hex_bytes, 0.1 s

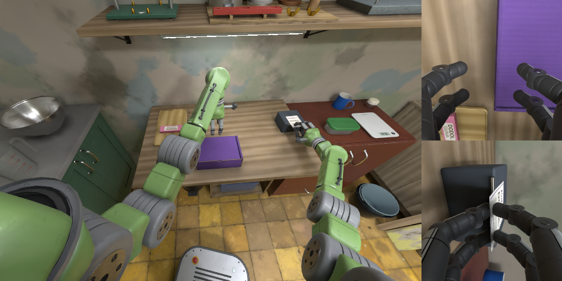R 479 615 611, -12 26 96, -3 -97 25, 0, tips 18 -5 147, 18 8 146, -18 8 146, -18 -6 146. L 22 551 541, 0 100 3, 7 3 -100, 56, tips 18 36 147, 18 -36 147, -18 -36 147, -18 36 147. Base. Camera 692, 0 77 64, 100 0 0

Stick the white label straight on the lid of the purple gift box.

800800800800800800FFF8008008008008008008008008008008008008008008008008008008FD800800800800800800800800800800800800800800800
